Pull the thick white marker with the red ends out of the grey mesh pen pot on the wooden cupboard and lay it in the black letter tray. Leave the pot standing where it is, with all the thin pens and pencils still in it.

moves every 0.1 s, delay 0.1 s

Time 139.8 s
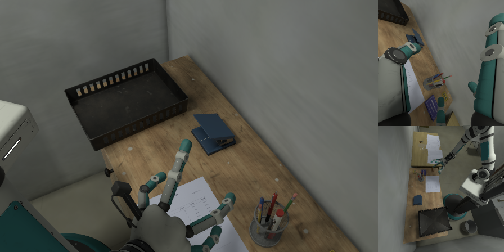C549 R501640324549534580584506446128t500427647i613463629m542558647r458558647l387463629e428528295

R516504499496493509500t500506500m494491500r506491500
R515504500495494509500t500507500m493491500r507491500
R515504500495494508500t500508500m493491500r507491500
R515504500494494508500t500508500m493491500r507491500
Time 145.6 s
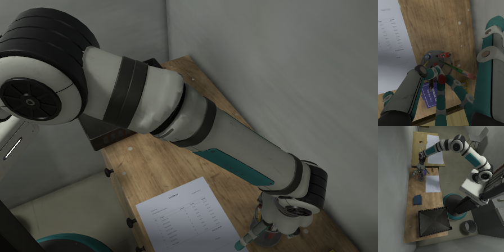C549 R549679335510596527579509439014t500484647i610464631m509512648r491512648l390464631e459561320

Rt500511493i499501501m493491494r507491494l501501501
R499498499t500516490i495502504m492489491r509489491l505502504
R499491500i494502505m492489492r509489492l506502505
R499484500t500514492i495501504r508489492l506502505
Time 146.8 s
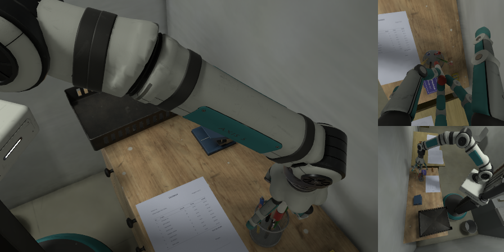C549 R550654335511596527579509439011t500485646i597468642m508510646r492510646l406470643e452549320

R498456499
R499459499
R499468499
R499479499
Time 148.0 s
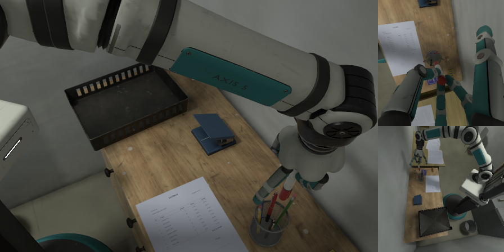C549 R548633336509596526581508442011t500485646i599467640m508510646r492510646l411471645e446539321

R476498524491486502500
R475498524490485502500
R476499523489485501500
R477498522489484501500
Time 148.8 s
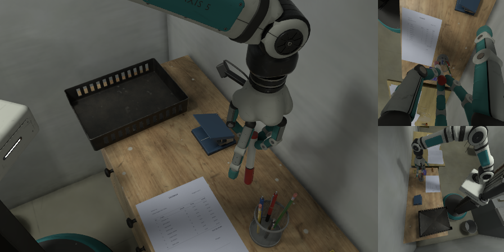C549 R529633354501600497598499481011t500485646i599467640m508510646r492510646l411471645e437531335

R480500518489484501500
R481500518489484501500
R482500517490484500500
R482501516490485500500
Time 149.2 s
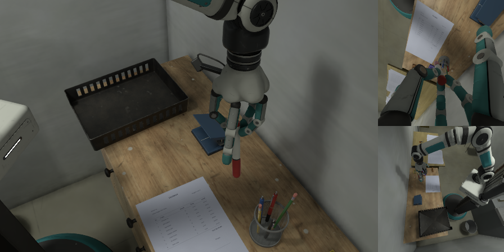C549 R522633362502598482600499505011t500485646i599467640m508510646r492510646l411471645e433529341

R482501516490485500500
R482501516489484500500
R482501516489484500500
R483501515490484500500
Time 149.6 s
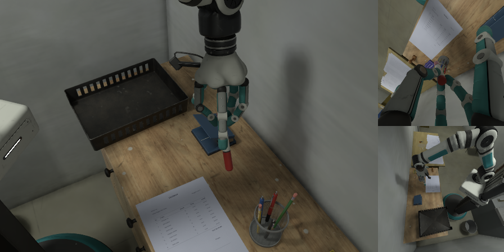C549 R515634369508594467596501528011t500485646i599467640m508510646r492510646l411471645e429528347

R484501515490484500500
R483502514490485500500
R483502514490485500500
R484502514490484500500
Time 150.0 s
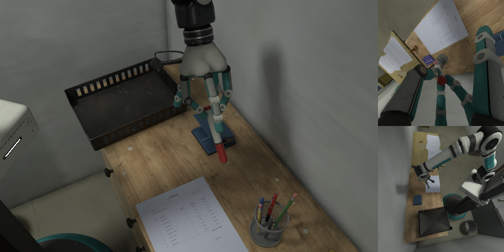C549 R508635375517588457587507549011t500485646i599467640m508510646r492510646l411471645e425527353

R484502514490484500500
R484503514489484500500
R484502514489484500500i499501500r507489493
R484503513490484500500
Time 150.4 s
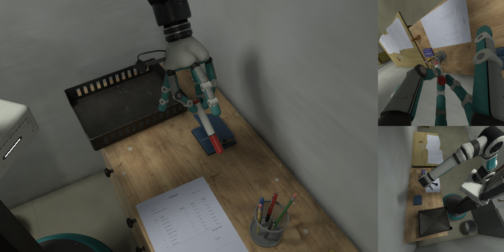C549 R502636381529581449572517567011t500485646i599467640m508510646r492510646l411471645e421527358

R484502513490484499500i498501501m493489493
R484502513490485499500i495502503
R484503512490485499500
R485504512490484499500
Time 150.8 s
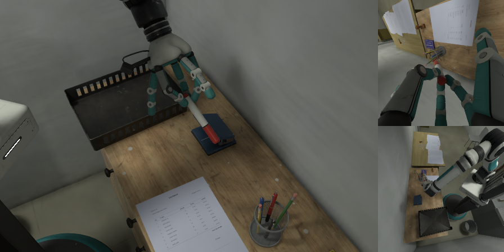C549 R497637387542572445555527579011t500485646i596469642m508510646r492510646l411471645e416527363

R485503512490484499500i497501501
R485503512490484500500
R485503512490484499500i498500501
R485503512490484499500i497501501
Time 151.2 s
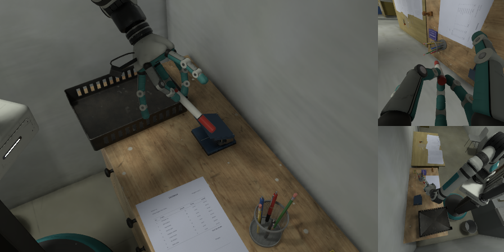C549 R491639393556564447536540585011t500485646i592471644m508510646r492510646l411471645e412527367

R485504512490484499500
R485504511490485499500
R485504511490485499500
R486504512490484499500
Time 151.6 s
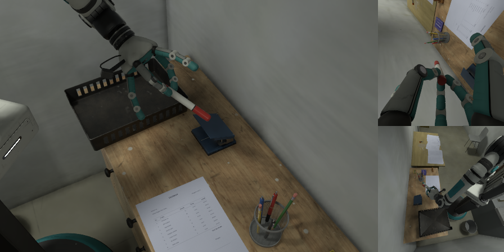C549 R485641399568555452517552584011t500485646i589471645m508510646r492510646l411471645e408528371

R486504512490484498500
R485504511490484498500
R485504512490484499500
R485505512490484499500
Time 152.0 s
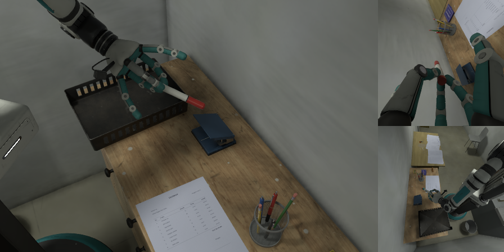C549 R479642404580547462498564577011t500485646i589472645m508510646r492510646l411471645e404529375

R485505512491484498500
R485505512491483498500
R485505512491483498500
R484505512491484498500
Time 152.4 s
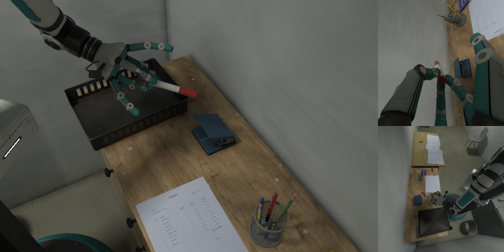C549 R473645411589540477482575564011t500485646i589472645m508510646r492510646l411471645e400530378

R484505513491484498500
R484505513491483498500
R484505513491483498500
R484506514491483498500
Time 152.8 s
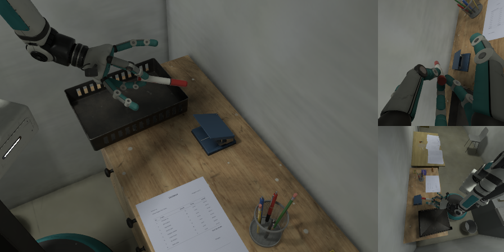C549 R466647417593536494471583547011t500485646i589472645m508510646r492510646l411471645e396531381

R483506515492483498500
R483506515492483497500
R482506515492483497500
R481506516493483498500
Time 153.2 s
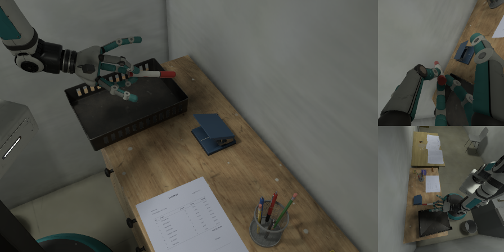C549 R459650425594532514465590528011t500485646i589472645m508510646r492510646l411471645e393533383

R481507517493483498500
R480508518493483497500
R480510518493482497500
R479513519493482498500
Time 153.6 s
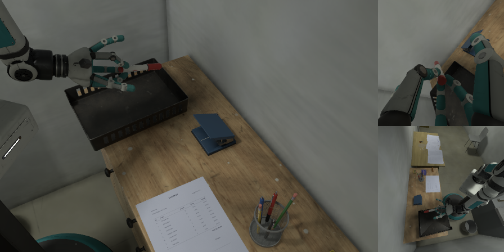C549 R450653433589531533464593508011t500485646i589472645m508510646r492510646l411471645e390535386

R479516519494482498500
R479520519493482498500
R480526518493483498500
R484535516492484498500
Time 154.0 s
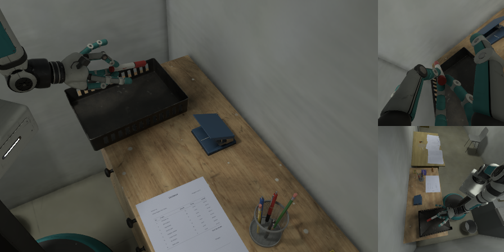C549 R441661442579533552468594489011t500485646i589472645m508510646r492510646l411471645e389539390

R488542512492485499500
R494546505495490500500
R498547500
R499543497500499500500
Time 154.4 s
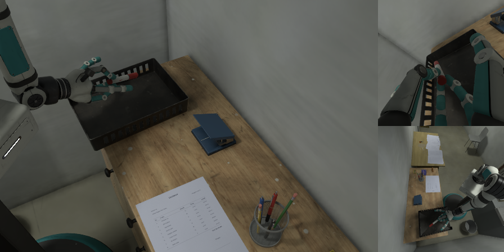C549 R436678447570537561472593476011t500485646i589472645m508510646r492510646l411471645e391553399

R497536495
R497526494
R497519494
R498514495
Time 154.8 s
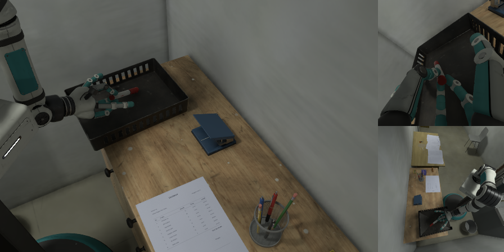C549 R435694446569537562472593475011t500485646i589472645m508510646r492510646l411471645e392568406

R498511496
R499506497
hold
R500500499m492487491r508489492
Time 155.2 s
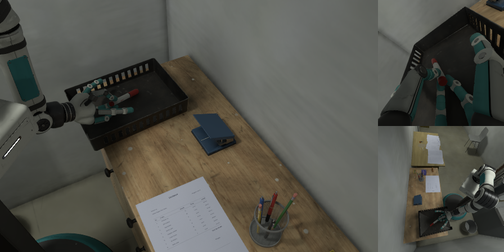C549 R435699445569537562472593476012t500486645i589472645m508511647r492511647l411471645e391574407

hold
hold
hold
R501499499
R502499499
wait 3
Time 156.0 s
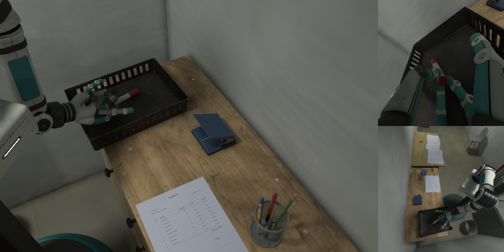C549 R435699445569537562472593476012t500486645i589472645m508511647r492511647l411471645e392574407

Rt500506497m496493496r504494496
R500499498t500501500m500499500r500499500
R499499498t500499500m500501500r500501500
R499499498
R499499498t500499499m500500499r500500499
R499498498t500499500i502499499m501501499r499501499l498500499
R499498498t500495500i503499499m504504499r497504499l497499499
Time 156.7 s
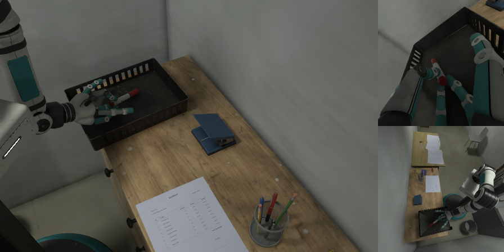C549 R435699444569537562472593475016t500485646i589472645m509513648r491513647l411471645e391574407

R498497497t500489500i513496493m506508499r494508499l489496494
R495491494t500488501i516495491m507509500r493509500l487496492
R491482491t500488501i515495490m507509500r493510500l487496492
R489468490t500489501i511496491m507509501r493509501l489497492
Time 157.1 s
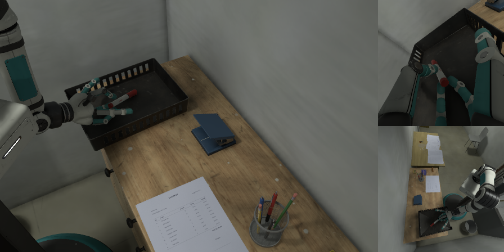C549 R433697443569537562472593475033t500475646i600468640m514519646r486519646l402468640e390572407

R490457490t500492500i504498496m505507500r495507500l491497493
R492451491t500496500i506498494l494498494
R494453493l496499496
R496463495m501501500
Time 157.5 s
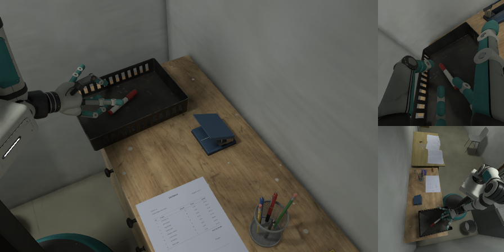C549 R429680439569537562472593475054t500464646i606465635m520528647r480528646l390464631e386555401

R498475497
R499487498i505498495
hold
hold
